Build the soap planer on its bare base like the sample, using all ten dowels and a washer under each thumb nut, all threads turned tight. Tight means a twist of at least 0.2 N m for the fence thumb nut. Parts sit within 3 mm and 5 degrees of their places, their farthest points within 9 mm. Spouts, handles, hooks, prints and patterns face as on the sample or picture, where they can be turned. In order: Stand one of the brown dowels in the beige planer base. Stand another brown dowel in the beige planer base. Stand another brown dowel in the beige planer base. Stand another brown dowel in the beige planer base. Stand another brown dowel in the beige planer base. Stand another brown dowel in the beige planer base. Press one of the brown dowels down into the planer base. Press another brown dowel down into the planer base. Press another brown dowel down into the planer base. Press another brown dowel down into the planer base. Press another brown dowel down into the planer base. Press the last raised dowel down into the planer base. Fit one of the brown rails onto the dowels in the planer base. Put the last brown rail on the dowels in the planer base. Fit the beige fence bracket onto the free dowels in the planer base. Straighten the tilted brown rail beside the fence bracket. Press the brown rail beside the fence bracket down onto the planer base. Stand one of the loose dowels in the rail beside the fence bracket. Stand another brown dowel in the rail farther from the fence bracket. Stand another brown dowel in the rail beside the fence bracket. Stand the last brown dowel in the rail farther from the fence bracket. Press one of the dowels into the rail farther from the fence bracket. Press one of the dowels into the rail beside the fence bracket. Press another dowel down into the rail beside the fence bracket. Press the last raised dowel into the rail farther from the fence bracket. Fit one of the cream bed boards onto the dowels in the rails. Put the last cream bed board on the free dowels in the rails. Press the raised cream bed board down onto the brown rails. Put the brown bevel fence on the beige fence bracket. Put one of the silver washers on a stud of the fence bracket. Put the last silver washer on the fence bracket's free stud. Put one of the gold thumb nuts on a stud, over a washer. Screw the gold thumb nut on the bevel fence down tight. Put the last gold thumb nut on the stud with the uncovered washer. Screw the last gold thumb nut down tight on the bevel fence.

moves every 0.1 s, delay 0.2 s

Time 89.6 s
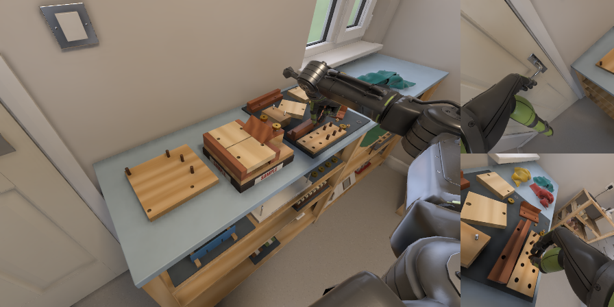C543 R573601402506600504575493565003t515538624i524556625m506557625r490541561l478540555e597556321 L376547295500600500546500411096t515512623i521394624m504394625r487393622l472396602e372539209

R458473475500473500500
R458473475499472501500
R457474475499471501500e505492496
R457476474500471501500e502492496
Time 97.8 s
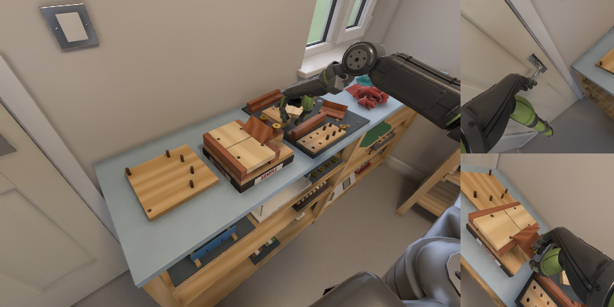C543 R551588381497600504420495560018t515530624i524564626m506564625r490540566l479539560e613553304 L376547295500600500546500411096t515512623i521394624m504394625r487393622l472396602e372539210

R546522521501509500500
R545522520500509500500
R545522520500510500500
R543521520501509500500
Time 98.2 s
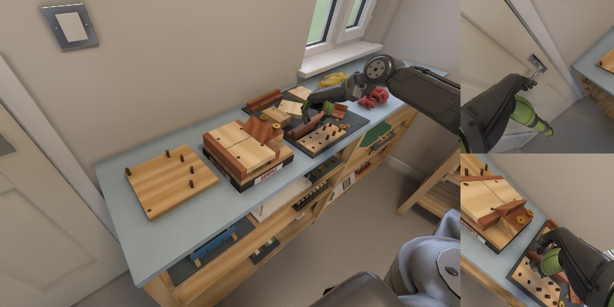C543 R571598391496600504429495570018t515530624i524564626m506564625r490540566l479539560e614554302 L376547295500600500546500411096t515512623i521394624m504394625r487393622l472396602e372539210

R539520518501508500500
R531518514500506500500
R522516509500504500500
R512514505501503500500
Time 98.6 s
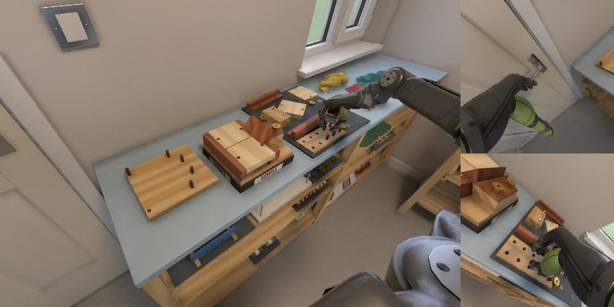C543 R588607399496600504438494578018t515530624i524564626m506564625r490540566l479539560e612555305 L376547295500600500546500411096t515512623i521394624m504394625r487393622l472396602e371539209

R505510501
R501504499
hold
R499499499
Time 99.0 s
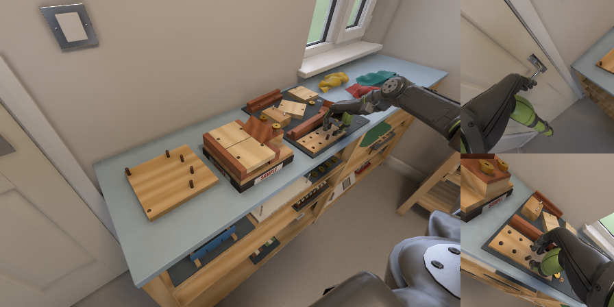C543 R591612400496600505440494580018t515530624i524564626m506564625r490540566l479539560e611557306 L376547295500600500546500411096t515512623i521394624m504394625r487393622l472396602e372539209

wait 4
R498497498
hold
hold
hold
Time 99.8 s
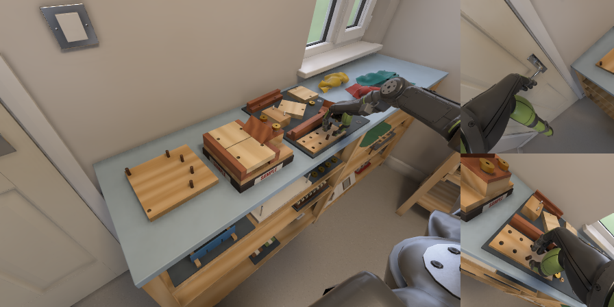C543 R591612400496600505440494580018t515530624i524564626m506564625r490540566l479539560e611557305 L376547295500600500546500411096t515512623i521394624m504394625r487393622l472396602e372539210

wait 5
R500501499
R500503499500500499500
R499505499
R499507499
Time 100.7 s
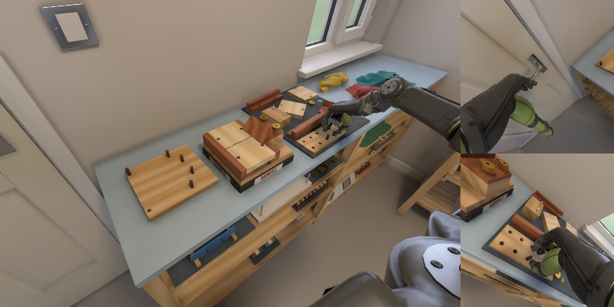C543 R591613400497600505440494580018t515530624i524564626m506564625r490540566l479539560e611557306 L376547295500600500546500411096t515512623i521394624m504394625r487393622l472396602e372539210

R500508499
R500507499
R499504499
R499502499
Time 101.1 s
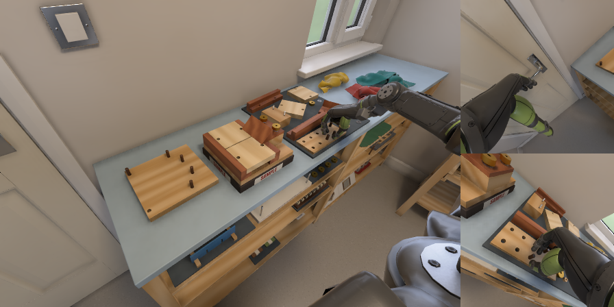C543 R591617400497600505440494580018t515530624i524564626m506564625r490540566l479539560e611558306 L376547295500600500546500411096t515512623i521394624m504394625r487393622l472396602e372539210

hold
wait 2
Rt500505500i500494500m500495500
hold
Rt500505500i500494500m500495500
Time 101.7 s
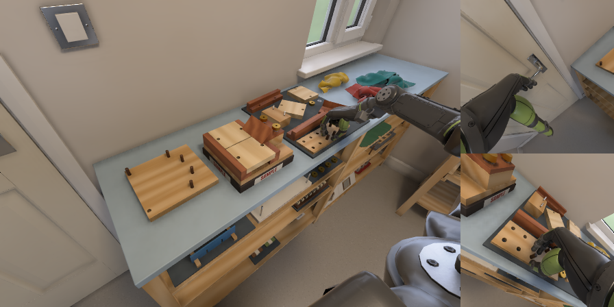C543 R591618400497600505440494580018t515530624i524563626m506564625r490540566l479539560e611558306 L376547295500600500546500411096t515512623i521394624m504394625r487393622l472396602e372539210

Rt500501500i499498500m500499500
Rt501504499i499497499m500497499r500500499l500500499
Rt500502500i500499500m500498500r500500501l501500500
Rt500503499i500498499m500498499r500500499l500500499
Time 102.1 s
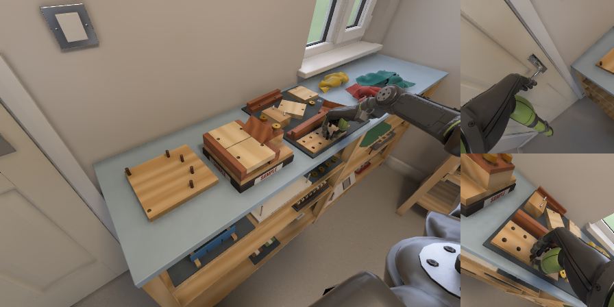C543 R591618400497600505440494580008t515535624i524557626m506559625r490540566l479539560e611558306 L376547295500600500546500411096t515512623i521394624m504394625r487393622l472396602e372539210

Ri500497499r500500498l500501498
Rt500503499m500498499r500500497l500500497
Rr500500497l501500497
Rl500500498
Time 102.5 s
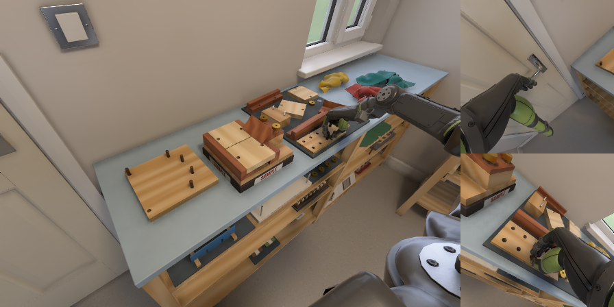C543 R591618400497600505440494580004t515537624i524555625m506557625r490540564l478540558e611558306 L376547295500600500546500411096t515512623i521394624m504394625r487393622l472396602e372539210

R500496499r500501498
R500493499l500501499
R499487498
R496480497500499500500
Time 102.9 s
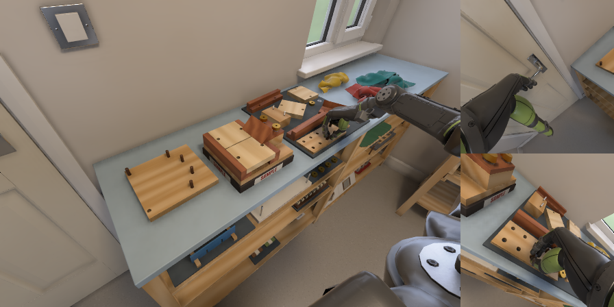C543 R591617400497600505440494580003t515537624i524554625m506557625r490541561l478540555e611558306 L376547295500600500546500411096t515512623i521394624m504394625r487393622l472396602e372539210

R488476492500497500500
R476476486500495500500
R465477481500493500500
R460477478500492500500
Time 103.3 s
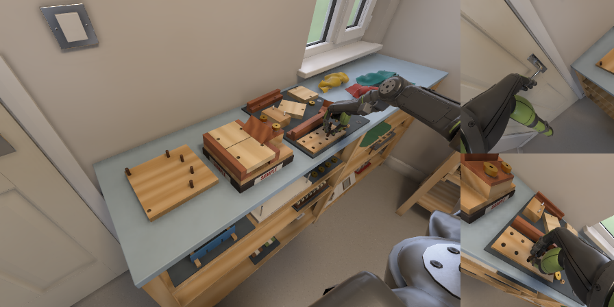C543 R587609398497600505438494578003t515537624i524554625m506557625r490541561l479540555e613555303 L376547295500600500546500411096t515512623i521394624m504394625r487393622l472396602e372539209

R458476477500491500500
R458476477499491501500
R457476478499491501500
R457476478500490500500
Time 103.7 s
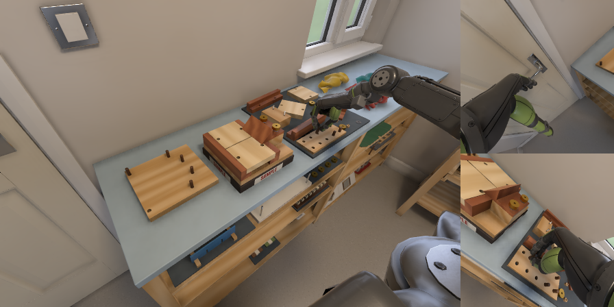C543 R570599389497600505429494570003t515537624i524554625m506557625r490541561l479540555e615553301 L376547295500600500546500411096t515512623i521394624m504394625r487393622l472396602e372539210

R457476477500490500500
R457477477500491500500
R457477477500491501500
R457479477499491501500
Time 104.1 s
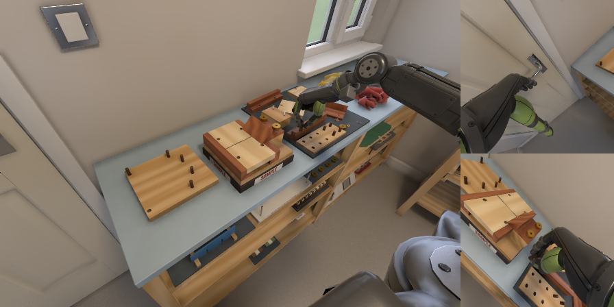C543 R552589380496600504420494559003t515537624i524554625m506557625r490541561l479540555e613553303 L376547295500600500546500411096t515512623i521394624m504394625r487393622l472396602e372539210

R456483476499491500500
R454489476500490500500e488500517
R454497475500490500500e487499517
R455505476500490500500t501503499
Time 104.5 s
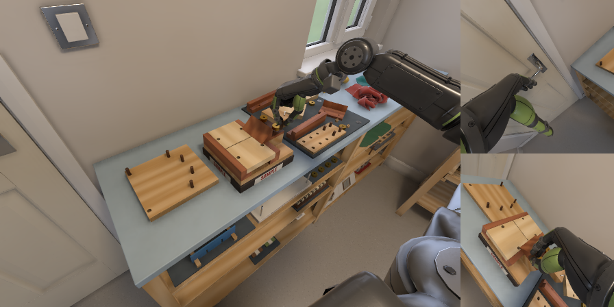C543 R532582370495600503412494548003t515537624i524554625m506557625r490541561l479540555e609554309 L376547295500600500546500411096t515512623i521394624m504394625r487393622l472396602e372539210

R455511476500490501500
R455514476500490501500
R456515476500490500500
R456515476500491500500
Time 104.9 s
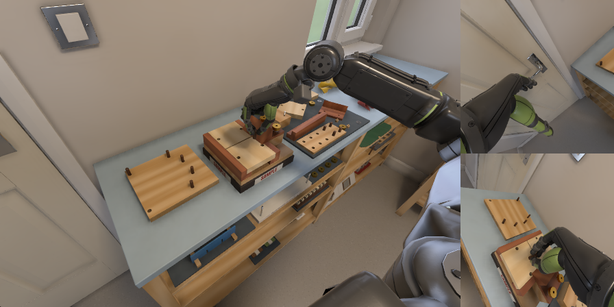C543 R513585359495600502406494534003t515538624i524554625m506557625r490541561l479540555e601556317 L376547295500600500546500411096t515512623i521394624m504394625r487393622l472396602e372539210

R456515476500491501500e474507519
R456515476500490501500e471507519
R456515476500490500500e469507519
R456516476500491500500
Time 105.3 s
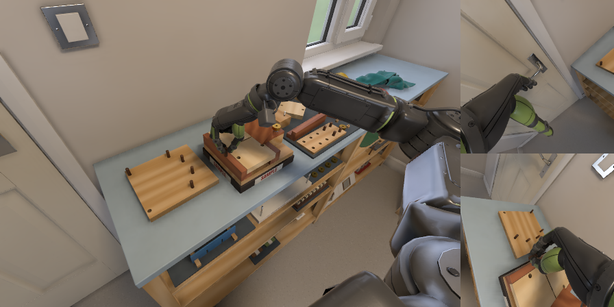C543 R494592349494600501402494520003t515538624i524554625m506557625r490541561l479540555e590560326 L376548295500600500546500411096t515512623i521394624m504394625r487393622l472396602e372539209

R456516477501491501500
R457516477500491501500
R457516477500491500500
R457516476500490500500
